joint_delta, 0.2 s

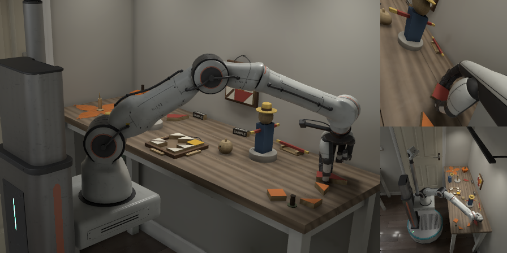R joints 41 50 61 19 75 -110, 684 -372 823, -1 0 -100, 86 52 0, 45, tips 22 34 176, 33 100 178, 9 100 178, -14 57 88, -30 57 79. Torso joints 403. Base. Camera -748 -1155 1499, 67 67 -32, 71 -70 3

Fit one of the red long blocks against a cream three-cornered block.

R499499501500499501485t501511498i499493499m500494499r500501496l501501497
